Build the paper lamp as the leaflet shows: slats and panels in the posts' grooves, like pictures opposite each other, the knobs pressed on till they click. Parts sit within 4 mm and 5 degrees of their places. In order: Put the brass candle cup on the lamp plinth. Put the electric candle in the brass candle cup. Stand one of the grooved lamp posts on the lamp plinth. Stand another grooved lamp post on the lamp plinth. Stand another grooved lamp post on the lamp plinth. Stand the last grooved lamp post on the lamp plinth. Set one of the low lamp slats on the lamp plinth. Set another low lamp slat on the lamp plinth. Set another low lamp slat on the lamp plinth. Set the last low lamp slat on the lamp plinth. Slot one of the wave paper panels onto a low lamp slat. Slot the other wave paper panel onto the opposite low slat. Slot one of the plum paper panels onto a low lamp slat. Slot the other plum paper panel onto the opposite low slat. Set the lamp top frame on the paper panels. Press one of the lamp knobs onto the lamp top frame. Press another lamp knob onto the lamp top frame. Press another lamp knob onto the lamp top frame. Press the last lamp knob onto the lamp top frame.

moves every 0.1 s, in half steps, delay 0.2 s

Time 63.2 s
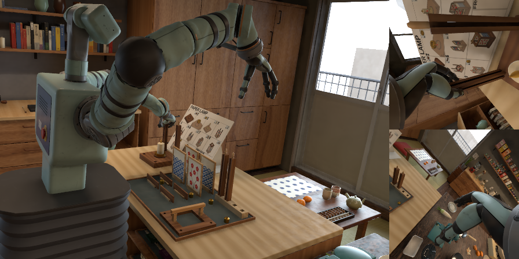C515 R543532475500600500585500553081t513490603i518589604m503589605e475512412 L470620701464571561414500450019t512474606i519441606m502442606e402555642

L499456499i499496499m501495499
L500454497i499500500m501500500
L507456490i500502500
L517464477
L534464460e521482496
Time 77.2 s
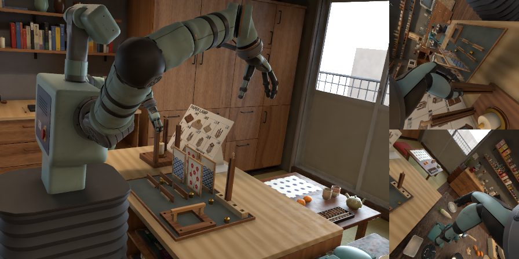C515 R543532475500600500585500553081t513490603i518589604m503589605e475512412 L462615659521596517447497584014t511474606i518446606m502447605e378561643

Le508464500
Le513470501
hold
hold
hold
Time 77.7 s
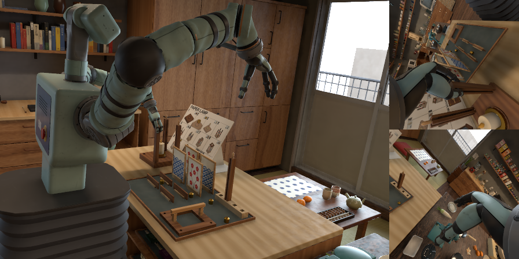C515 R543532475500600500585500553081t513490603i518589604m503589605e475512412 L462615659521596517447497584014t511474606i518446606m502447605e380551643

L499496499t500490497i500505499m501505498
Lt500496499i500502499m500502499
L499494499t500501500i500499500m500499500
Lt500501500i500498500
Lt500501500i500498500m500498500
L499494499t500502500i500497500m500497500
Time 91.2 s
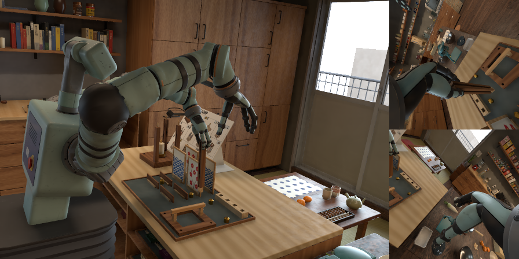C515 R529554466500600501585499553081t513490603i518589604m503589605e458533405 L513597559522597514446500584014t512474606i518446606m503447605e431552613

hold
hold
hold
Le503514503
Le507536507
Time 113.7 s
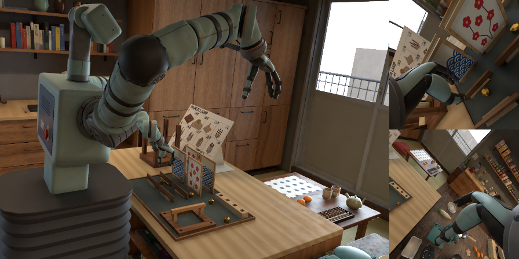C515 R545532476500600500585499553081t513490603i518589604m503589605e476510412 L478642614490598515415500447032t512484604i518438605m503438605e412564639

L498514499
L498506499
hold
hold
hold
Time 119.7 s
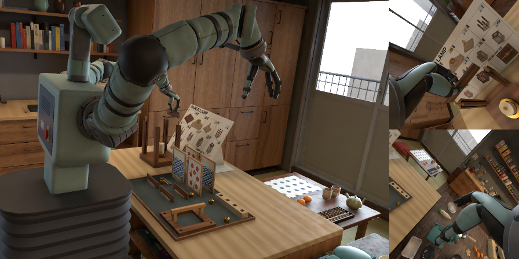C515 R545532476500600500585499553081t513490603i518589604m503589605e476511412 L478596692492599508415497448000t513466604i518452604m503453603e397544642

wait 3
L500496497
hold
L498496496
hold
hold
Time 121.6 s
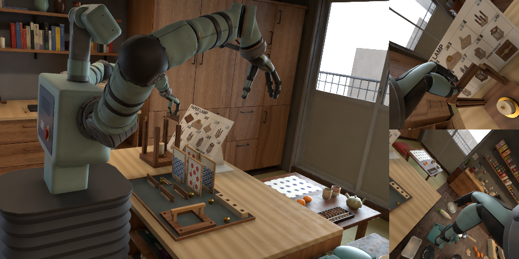C515 R545532476500600500585499553081t513490603i518589604m503589605e476511412 L478602692490599509415496447000t513466604i518452604m503453603e398545643

hold
hold
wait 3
L498498496
L498500496
L497504498
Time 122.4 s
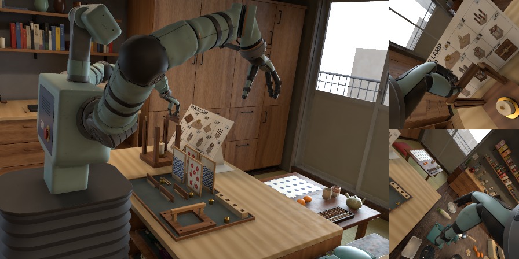C515 R545532476500600500585499553081t513490603i518589604m503589605e476511412 L478603692490599508415496447000t513466604i518452604m503453603e398546643

L497506500
L498510499
L498514499
L498520499500502503500
L500528497
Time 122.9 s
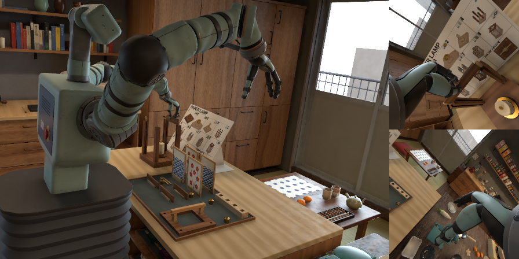C515 R545532476500600500585499553081t513490603i518589604m503589605e476511412 L478605691490599509415496447000t513466604i518452604m503453603e398547643

L500542497
L498554499499498502500
L498560499498498503500
L498562499498500506500
L498562499497500508500e532530494
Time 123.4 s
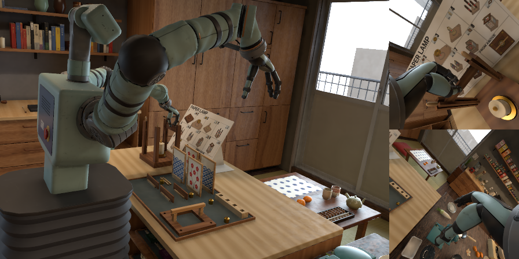C515 R545532476500600500585499553081t513490603i518589604m503589605e476511412 L478617691488599508416494447000t513466604i518452604m503453603e400552643

L500560500495498506500
L500560500
L498560499500500503500
L497554498500500503500
L498550496
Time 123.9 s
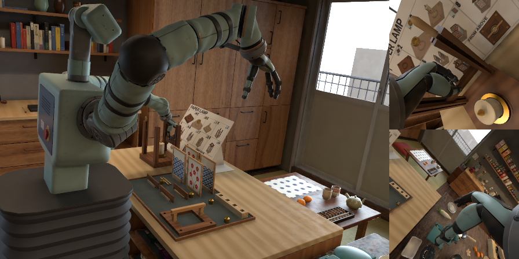C515 R545532476500600500585499553081t513490603i518589604m503589605e476511412 L478636692482598505416487447000t513466604i518452604m503453603e408562641

L498542499
L498532499
L498522499
L498514499
L497506498
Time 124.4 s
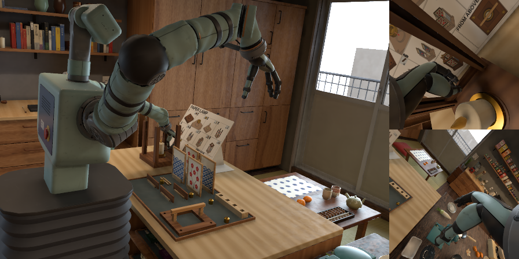C515 R545532476500600500585499553081t513490603i518589604m503589605e476511412 L478648691481598504417486447000t513466604i518452604m503453603e412571638

hold
hold
hold
L498496499t500495498i500502499m500502499
L498494499t500499500i500500501m500501500
Lt500501500i500499500m500499500
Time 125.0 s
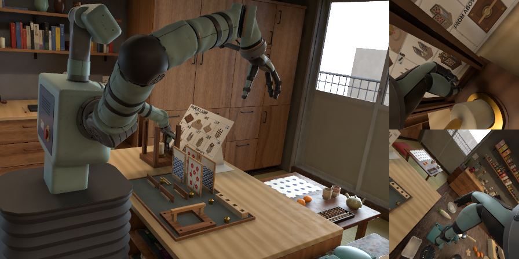C515 R545532476500600500585499553081t513490603i518589604m503589605e476511412 L478650692481598505417487446000t513466604i518452604m503453603e413573637

Lt500502500i500498500m500498500
Lt500502500i500498500m500497500
L498494499t500503500i500497500m500497500
L498484499t500509500i500493500m500493501
L497470498i500495500
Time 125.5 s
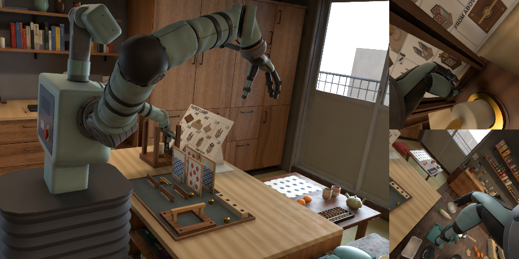C515 R545532476500600500585499553081t513490603i518589604m503589605e476511412 L478649692481598505417487446005t513468604i518450605m503451603e413573637

L497442498t500507500m501496502
L496416495498500499500m501498501
L494398491496500495500i500499501e465432516
L492386487495500494500
L489386474495500494500
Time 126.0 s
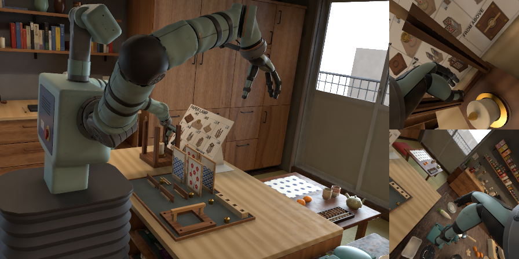C515 R545532476500600500585500553081t513490603i518589604m503589605e476511412 L478638691482598505417487446020t513477604i518444605m503444605e408565640

L489392462495500494500
L488408446496500495500
L489428432496500495500
L492448414496500495500
L494468398496500495500
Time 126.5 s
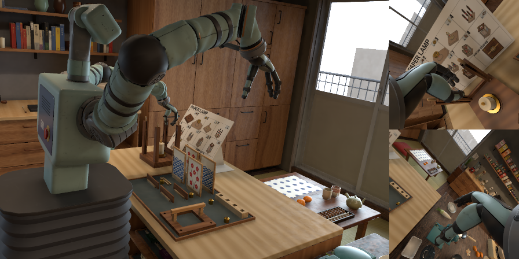C515 R545532476500600500585500553081t513490603i518589604m503589605e476511412 L475610683488599502416491447021t513477604i518443606m504444605e394547643

L498486389496500495500
L504500385496500495500
L508512386496500495500
L512522387496500495500e516502502
L514528388498500496500e530504503
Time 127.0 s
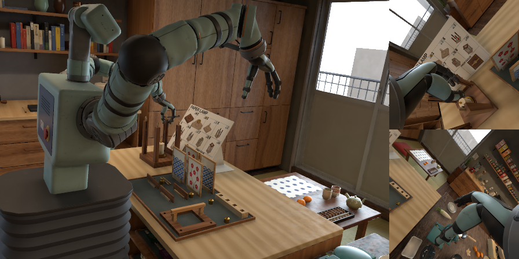C515 R545532476500600500585500553081t513490603i518589604m503589605e477511412 L474603656494600500416495446021t513477604i518443606m504444605e385540642

L517532390498500496500
L520536393498502496500
L524538395501502496500
L528544399
L532546401500500497500
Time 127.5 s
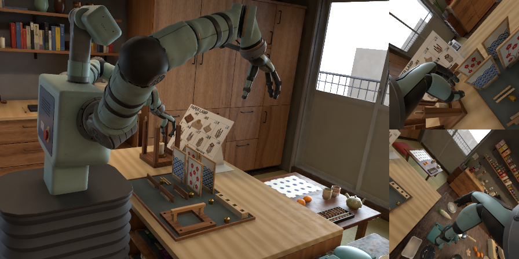C515 R545532476500600500585499553081t513490603i518589604m503589605e477511413 L478611625498600499415498447021t513477604i518443606m504444605e394543643

L535550406
L539556412
L543560420
L543562430e580556457
L538562446e561552458
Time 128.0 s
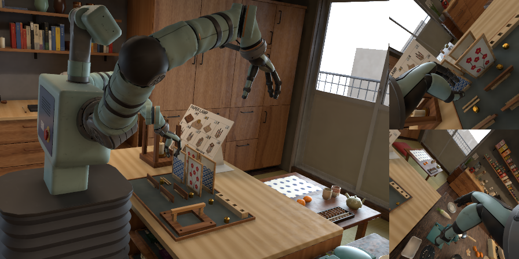C515 R545532476500600500585499553081t513490603i518589604m503589605e476511413 L487626598499600500415499447021t513477604i518443606m504444605e418556638

L533560462e545550464
L523556480e526546472
L513548492e512540481
L503534500e507524488
L497522500e502516494
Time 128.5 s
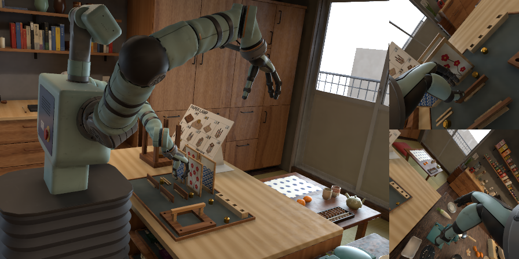C515 R545532476500600500585499553081t513490603i518589604m503589605e476511412 L497643584499600500415499447021t513477604i518443606m504444605e434571627

L499510502501500498500
L499504502
hold
hold
hold
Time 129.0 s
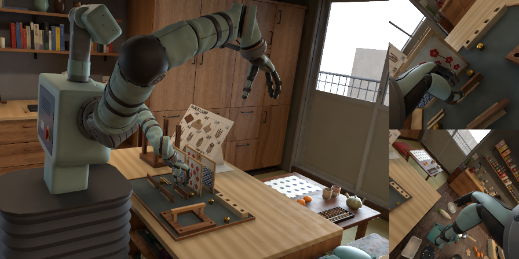C515 R545532476500600500585499553081t513490603i518589604m503589605e476511412 L498649584500600500415500447021t513477604i518443606m504444605e435575625

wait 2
L496498502
hold
L498498503
hold
L497496500
L497498500
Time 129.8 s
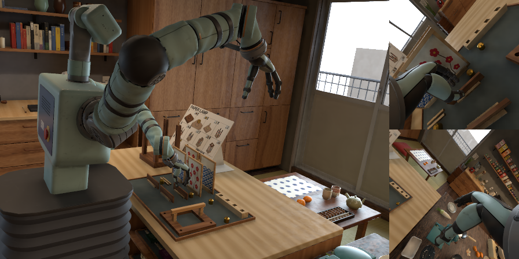C515 R545532476500600500585499553081t513490603i518589604m503589605e476511412 L498650585500600500415500447021t513477604i518443606m504444605e434575625

L497510500
L496522499
L496522499
L498516499
L497508500
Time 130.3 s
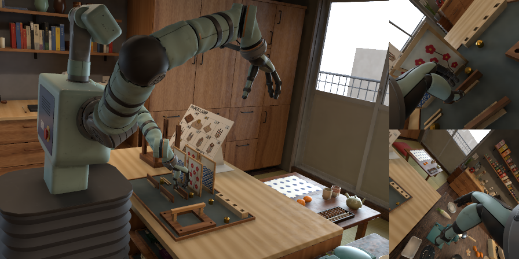C515 R545532476500600500585499553081t513490603i518589604m503589605e476511412 L497653585500600500415500447021t513477604i518443606m504444605e434577625

hold
L497498500
hold
Lt500496500i500503500m500503500
Li500504499
Lt500495500i500504499m500504499
Lt500495500i500505499m500504499
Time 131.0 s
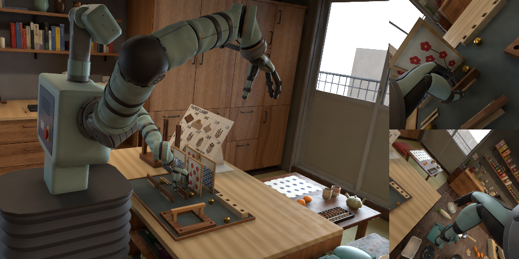C515 R545532476500600500585499553081t513490603i518589604m503589605e476511412 L498655584500600500415500447020t513477605i518444606m504444605e434579624

Lt500494500m500504499
Lt501494499m500504499
Lt501493499i500504499m500504499
Lt501493498i500504499m500504499
Lt501493498m500504499
